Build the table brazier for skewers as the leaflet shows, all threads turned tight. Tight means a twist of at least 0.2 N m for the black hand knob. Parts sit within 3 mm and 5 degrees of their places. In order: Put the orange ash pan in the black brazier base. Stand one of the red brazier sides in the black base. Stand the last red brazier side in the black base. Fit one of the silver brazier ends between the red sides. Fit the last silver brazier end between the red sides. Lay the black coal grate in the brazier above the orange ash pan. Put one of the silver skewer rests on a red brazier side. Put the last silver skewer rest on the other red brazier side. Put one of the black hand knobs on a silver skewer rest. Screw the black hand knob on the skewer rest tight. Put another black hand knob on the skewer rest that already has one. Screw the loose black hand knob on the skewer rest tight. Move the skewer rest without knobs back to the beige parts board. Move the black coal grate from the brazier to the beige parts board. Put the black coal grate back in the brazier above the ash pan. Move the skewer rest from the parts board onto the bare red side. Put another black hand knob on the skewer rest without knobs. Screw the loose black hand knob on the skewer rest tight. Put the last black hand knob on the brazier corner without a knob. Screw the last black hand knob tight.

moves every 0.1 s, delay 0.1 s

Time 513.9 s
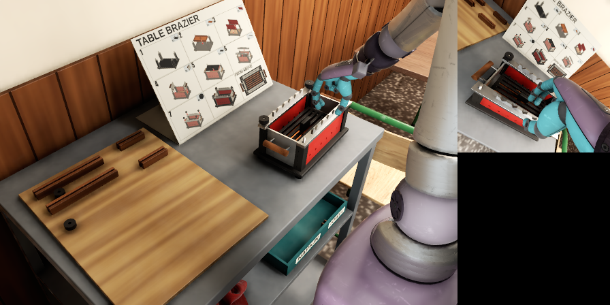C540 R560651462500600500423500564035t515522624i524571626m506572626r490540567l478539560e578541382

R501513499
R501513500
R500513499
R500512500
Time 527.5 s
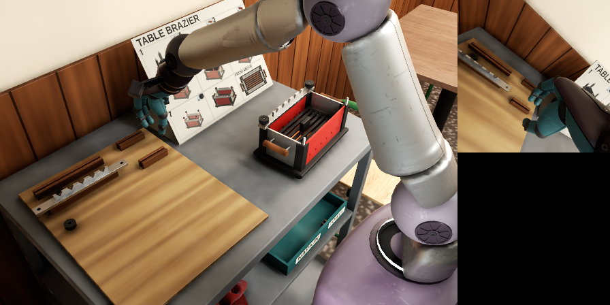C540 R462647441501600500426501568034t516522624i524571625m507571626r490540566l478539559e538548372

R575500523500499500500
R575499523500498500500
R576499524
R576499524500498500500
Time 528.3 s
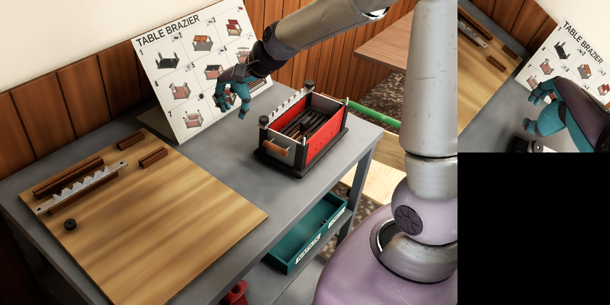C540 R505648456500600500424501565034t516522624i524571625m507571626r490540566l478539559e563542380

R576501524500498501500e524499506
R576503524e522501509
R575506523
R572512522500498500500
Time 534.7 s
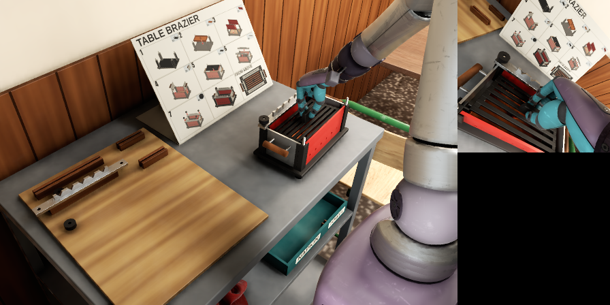C540 R550658470500600500422500563007t515537625i522558628m500558630r490540566l479539559e579545393

R494458494
R480461485
R463468473
R449479464500501500500
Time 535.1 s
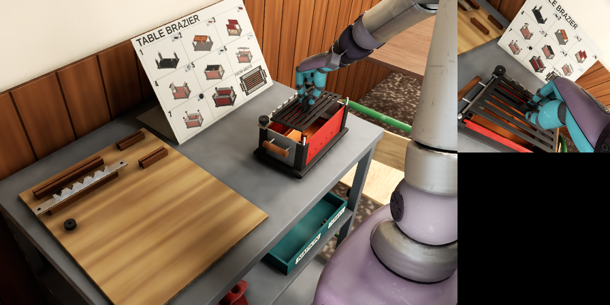C540 R545647467500600500422500563007t514537625i522558628m500559630r490540566l479539559e576541383

R441488458500502500500
R438494456
R437497455500502500500
R437498455500502500500
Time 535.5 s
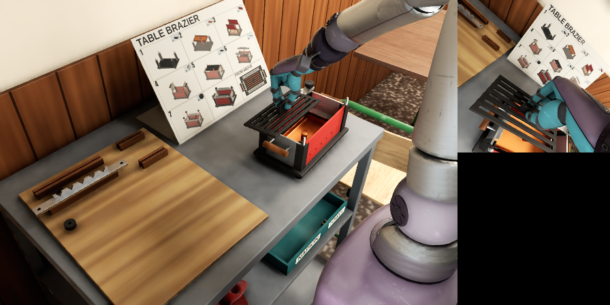C540 R527645454500600500424500565007t514537625i522558628m500558630r490540566l479539559e573539373

R436498455
R436498455500502501500
R436498455500502501500
R437497455500502501500
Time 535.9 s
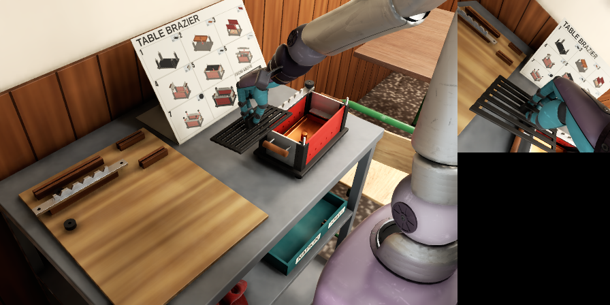C540 R510645442501600500425500566007t514537625i522558628m500558630r490540566l479539559e572538369

R436497455500502501500
R436497455500502501500
R437497456500502501500
R441498458500502501500
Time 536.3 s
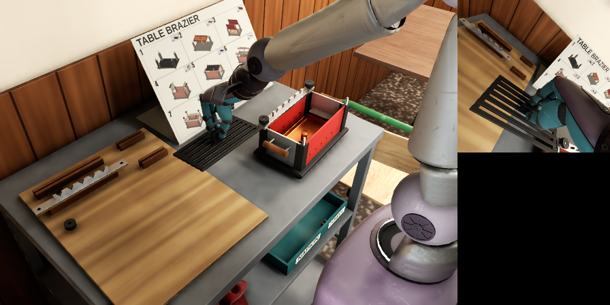C540 R491645428501600500426500567007t514537625i522558628m500558630r490540566l479539559e566539366

R448498463500502501500
R459498470
R470499478
R481504485
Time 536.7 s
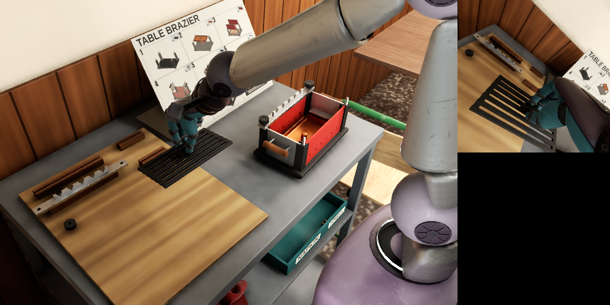C540 R474645417500600500427500568007t515537625i522558628m500558630r490540566l479539559e557540363

R489511491
R495517495
R498521498
R500523499
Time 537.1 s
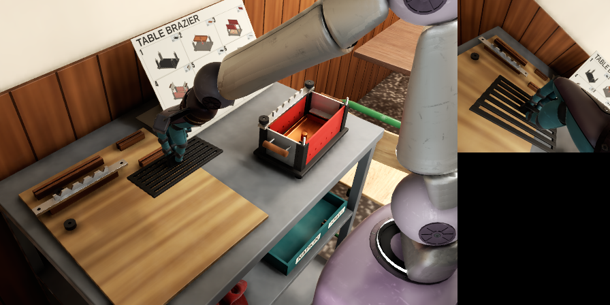C540 R471649414500600500427500569007t514537625i522558628m500558630r490540566l479539559e552541362

R501523500
R501523499
R502523500
R502523500
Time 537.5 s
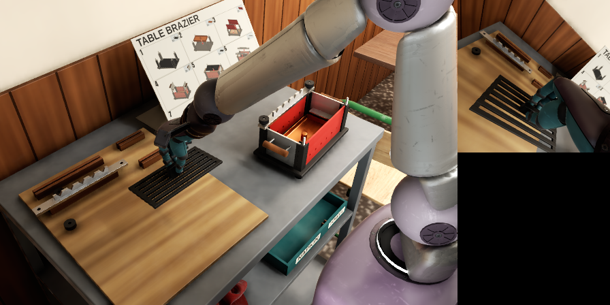C540 R470657414500600500427500569007t514537625i522558628m500558630r490540566l479539559e546543362

R502524500
R502524500
R501524500
R501523500
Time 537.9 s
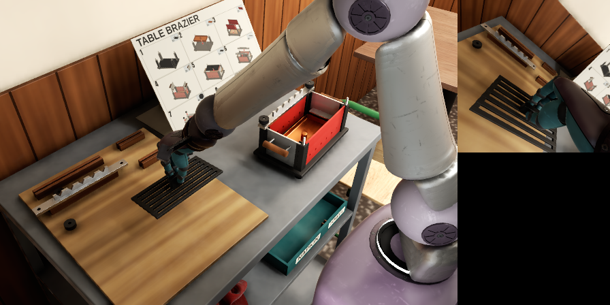C540 R471665414500600500427500568007t514537625i522558628m500558630r490540566l479539559e539546362

R501523500
R502523500
R502523500
R501523500
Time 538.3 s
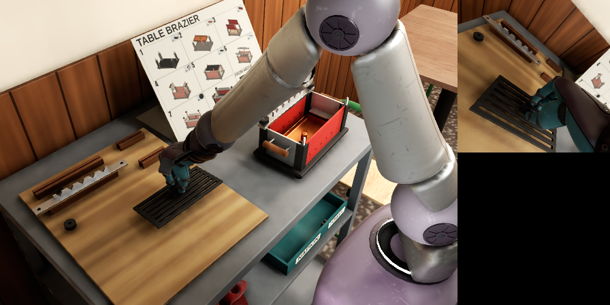C540 R471672414500600500427500568007t514537625i522558628m500558630r490540566l479539559e533549361

R501521500500501500500
R501514500
hold
hold
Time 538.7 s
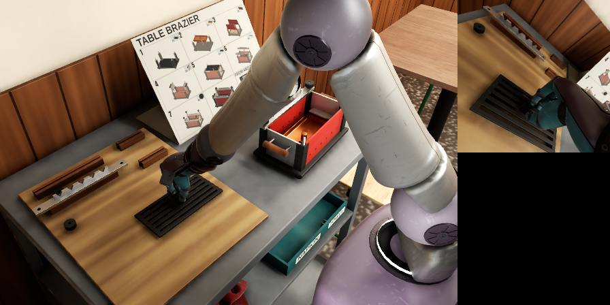C540 R470678414500600500428500569007t515536625i522558628m500558630r490540566l479539559e526554360

hold
R502499500
hold
R502500500t499503499i499492498m501495498
Rt500501500i500497500m500498500
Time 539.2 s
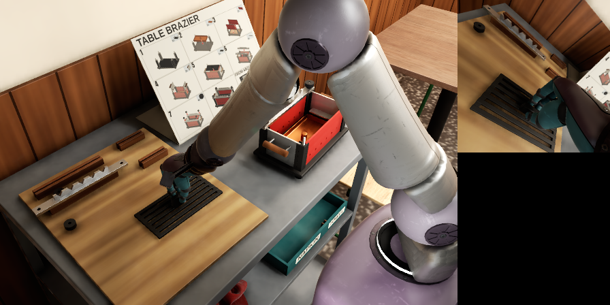C540 R471679414500600500428500569007t515536625i522558627m500558630r490540566l479539559e526554360

Rt500499500i500501500m500501500
Rt500499500i500507501m499504500
Rt500497499i500508500m498506499
Rt500487498i500517498m501515498
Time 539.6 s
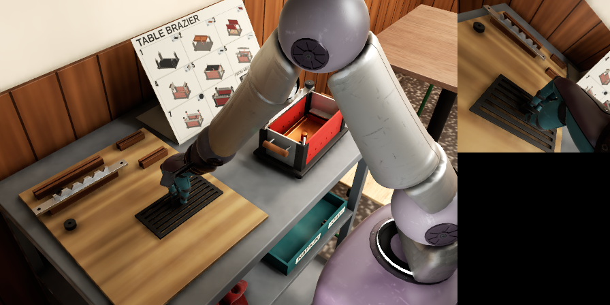C540 R471679414500600500428500569012t514533626i521559628m500560630r490540566l479539559e526554360

Rt500483498i501517498m503515497
Rt500489499i502511498m505510497
Rt500497500i502504498m504503498
Rm504500499
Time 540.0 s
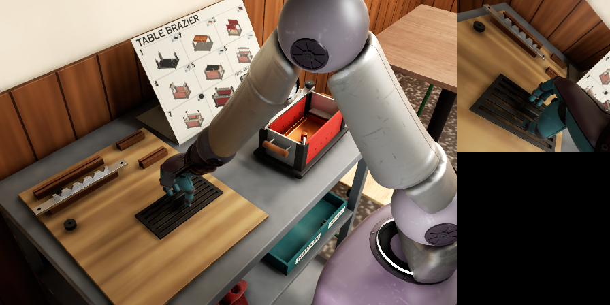C540 R471679414500600500428500569040t514519624i522574626m502574627r490540566l479539559e526554360

Ri501499499m503499499
hold
R501496500
R501487500
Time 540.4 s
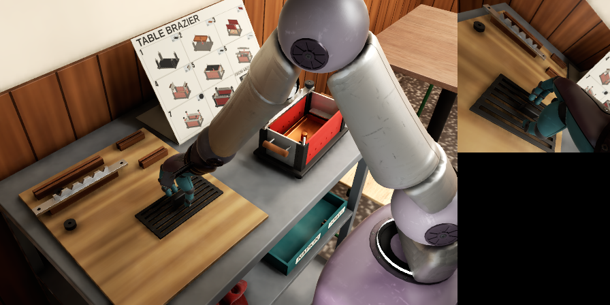C540 R471679414500600500428500569038t515520624i524574625m506573625r490540566l479539559e526554360

R501474500
R501457500
R502442500
R506432503500501500500
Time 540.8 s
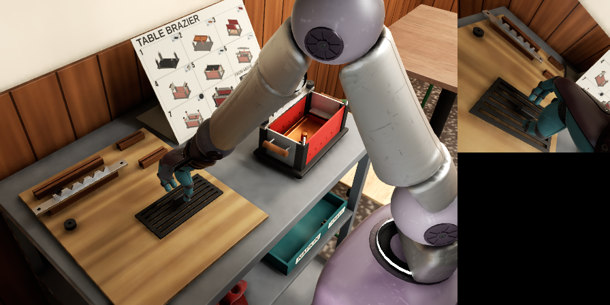C540 R470671414500600500428500569038t515520624i524573625m506573625r490540566l479539559e535548361

R514430508500504500500
R529443519500509499500
R545460529500514499500
R557478538500518499500
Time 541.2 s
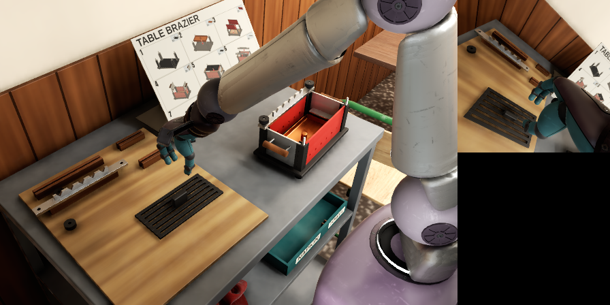C540 R475651417500600500431500573038t515520624i524573625m506573625r490540566l479539559e553541361

R564490542500521499500
R566496544500522499500
R567499544500522498500
R567499544500522498500
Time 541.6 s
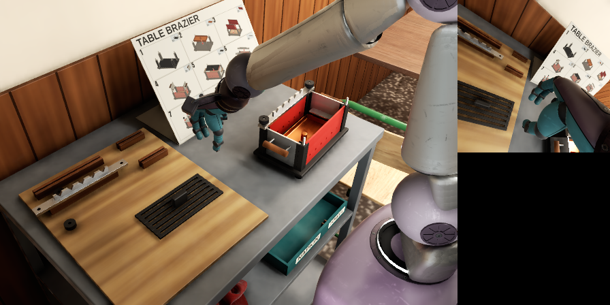C540 R493648430501600500448501586038t515520624i524573625m506573625r490540566l479539559e559539361

R567500544500522498500
R567500544500522499500
R567500544500522499500
R567500544500522499500
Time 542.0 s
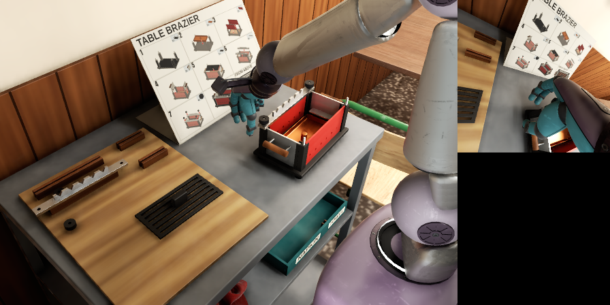C540 R511648442502600499467501594038t515520624i524573625m506573625r490540566l479539559e561539362

R567499545500522498500
R567500545500522498500
R566500545500522498500
R565504543500521499500
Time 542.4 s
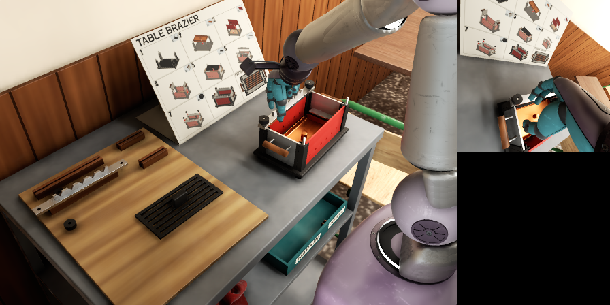C540 R533648458504600498492502600038t515520624i524573625m506573625r490540566l479539559e558540367

R561510540499520499500
R549524531500516499500
R534537522500511500500
R519545512
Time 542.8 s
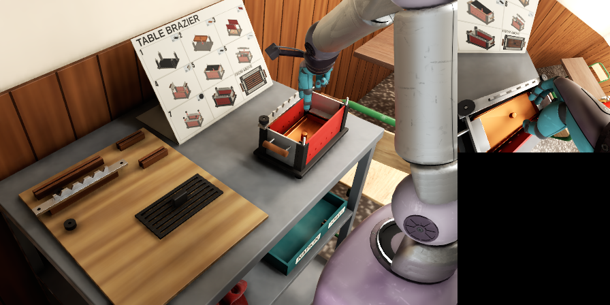C540 R550652470504600497512503599038t515520624i524573625m506573625r490540566l479539559e553543378

R509546505
R504541501
R502534499
R501528499
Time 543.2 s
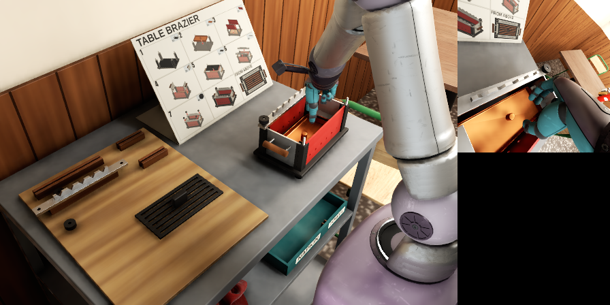C540 R553665472504600496516503599038t515520624i524573625m506573625r490540566l479539559e546549387

R501523500
R501517500
hold
hold
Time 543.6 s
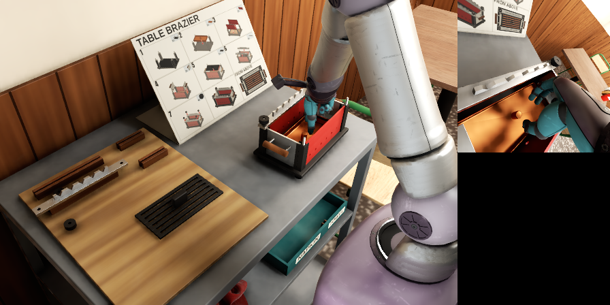C540 R553672472504600497516503599038t515520624i524573625m506573625r490540566l479539559e543552391

hold
hold
R501503499
R502506499
R502510499
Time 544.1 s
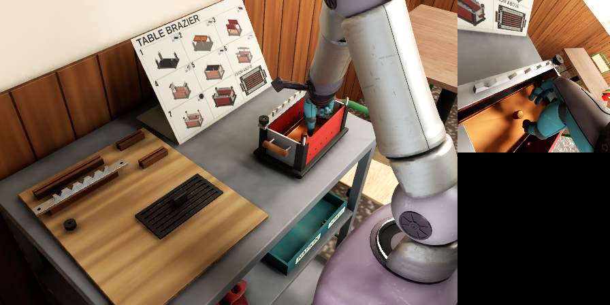C540 R553673472504600497516503599038t515520624i524573625m506573625r490540566l479539559e543552392

R502512500
R501510501
R500508501
R500504502
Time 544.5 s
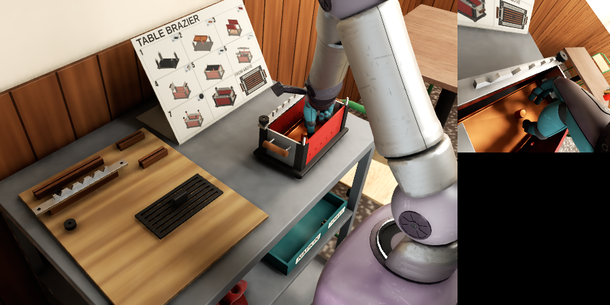C540 R553677473504600497516503599038t515520624i524573625m506573625r490540566l479539559e541554394

R499502502
R499500503
R499500503
R499500503
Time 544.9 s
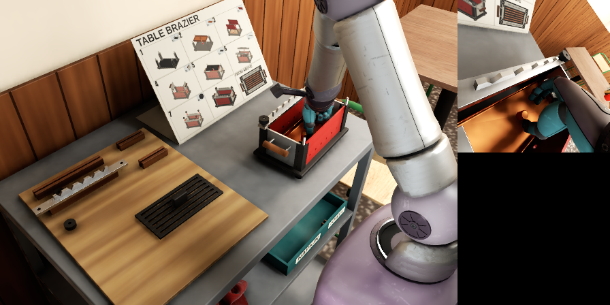C540 R553678473504600497516503599038t515520624i524573625m506573625r490540566l479539559e541555395

R499500502
Rt501500500
hold
hold
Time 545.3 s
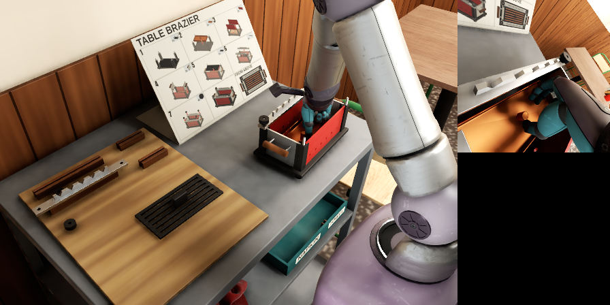C540 R552678474504600497516503599038t515520624i524573625m506573625r490540566l479539559e541555395

Rt501501500
hold
R501499500
R500499501
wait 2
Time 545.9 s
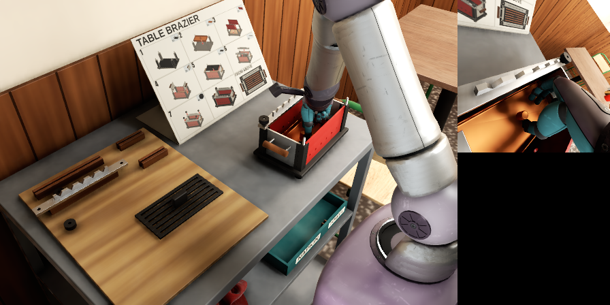C540 R552678474504600497516503599038t515520624i524573625m506573625r490540566l479539559e541555395

R501500499t499500500
R502500497
R503495496
R502488497
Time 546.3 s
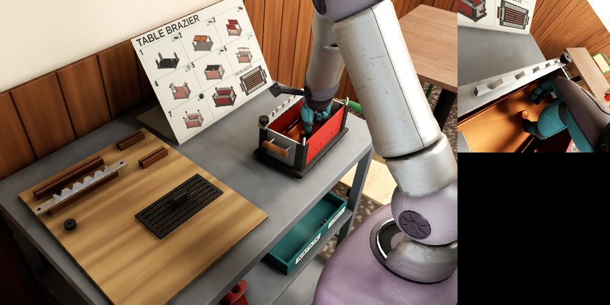C540 R552678474504600497516503599038t515520624i524573625m506573625r490540566l479539559e541555395

R502486498
hold
hold
hold
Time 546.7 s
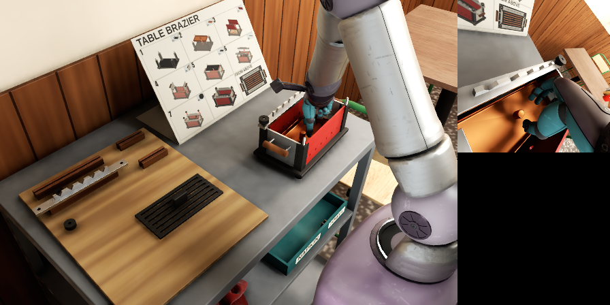C540 R553674474504600497516503599038t515520624i524573625m506573625r490540566l479539559e542553393

hold
R500488499t500505500i500496500m500496500
R500477499
R500466499i500496500m500496500
R500459499t501507498i500497499m500497499r500500499
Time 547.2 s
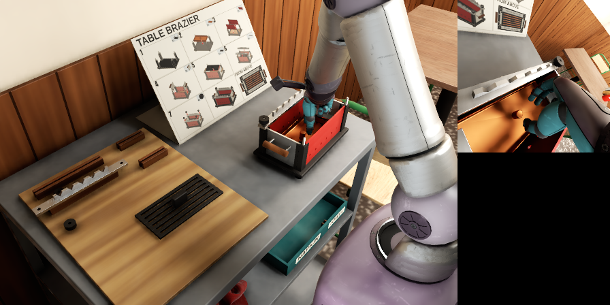C540 R553671474504600497516503599031t515524624i524570625m506570625r490540566l479539559e545550390

R498452498t501500500i500501500m500500501
R494447495500498500500t501508498i499497499m500497499r500500498l500500499
R480450485500493500500t501513497i499494499m500494498r500500497l500500497
R465459474500488500500t500497501i500499501m500499500r500500501l500500501
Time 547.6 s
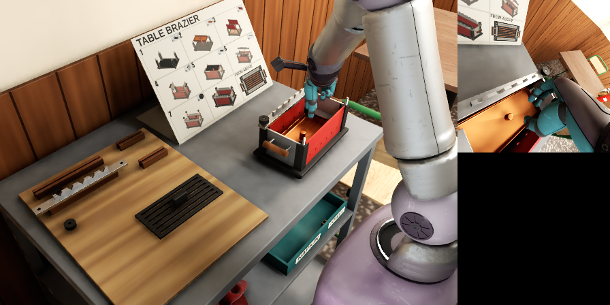C540 R551656473504600497515503599023t516530623i523568624m506567625r490540565l479539559e551544379

R450474464500484500500m500502501
R442486459500481501500t499490502r500500502l500500502
R439495456500480501500
R438498456500479501500
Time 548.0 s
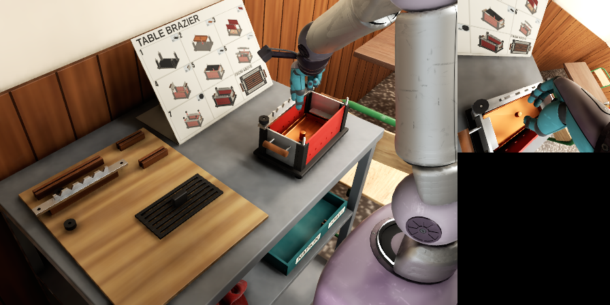C540 R537648463504600498498502600027t515526624i524568626m506568625r490540566l479539560e556541368

R438500455501479501500
R437500455501479502500
R437500455500479502500
R437500455500479502500
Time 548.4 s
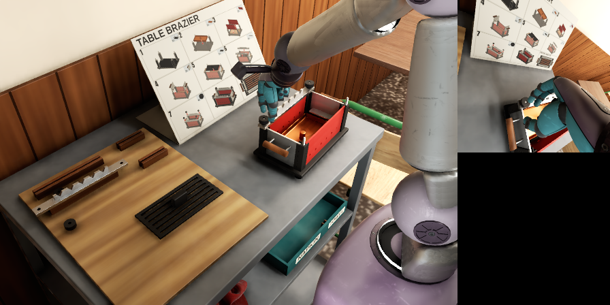C540 R518648449503600500476501597027t515526624i524568626m506568625r490540566l479539560e558540363

R437500455500479501500
R437501455500479501500
R437503455500479501500
R438507455499479502500
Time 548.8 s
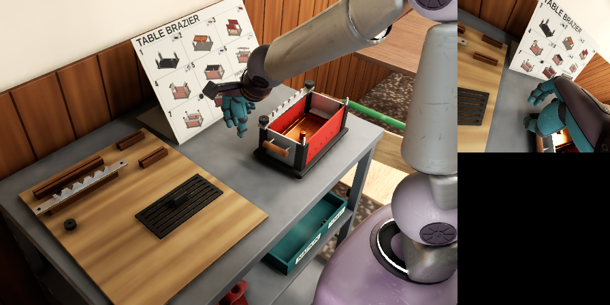C540 R498648435503600500456501590027t515526624i524568626m506568625r490540566l479539560e557540361

R440515456499479502500
R442523458499480502500
R449535463500483501500
R458544469500486501500
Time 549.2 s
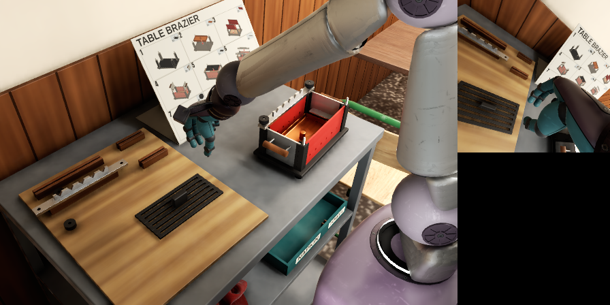C540 R480653422501600500437501578027t515526624i524568626m506568625r490540566l479539560e548542361

R472546479500490501500
R484541488
R494528494
hold
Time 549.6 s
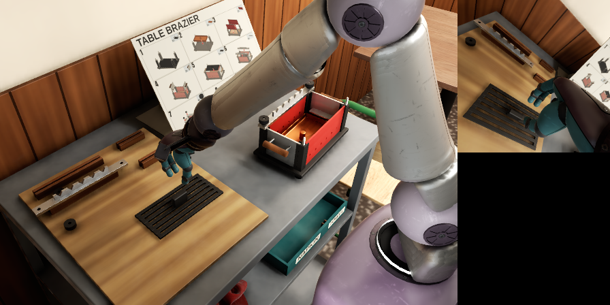C540 R470666415501600500429500571027t515526624i524568626m506568625r490540566l479539560e535548360

hold
hold
hold
hold
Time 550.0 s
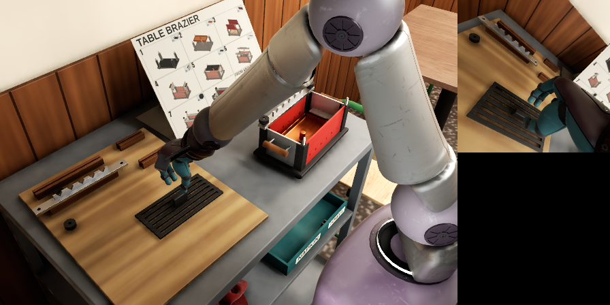C540 R470669415501600500429500571027t515526624i524568626m506568625r490540566l479539560e534549360

hold
hold
R502499501
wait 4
R503509499500499501500
R504519497
